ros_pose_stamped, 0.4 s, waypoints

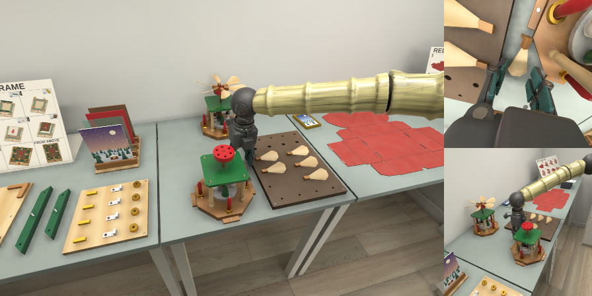R 688 43 36, 1 0 -100, -44 90 0, 48. Camera 133 14 574, 74 13 -66, 17 -99 0
pose: {position: {x: 0.6884, y: 0.0426, z: 0.0357}, orientation: {x: -0.228, y: 0.974, z: 0.000, w: 0.003}}
gripper: {position: 0.0482}

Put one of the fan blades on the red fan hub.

pose: {position: {x: 0.6880, y: 0.0418, z: 0.0189}, orientation: {x: -0.231, y: 0.973, z: 0.000, w: 0.004}}
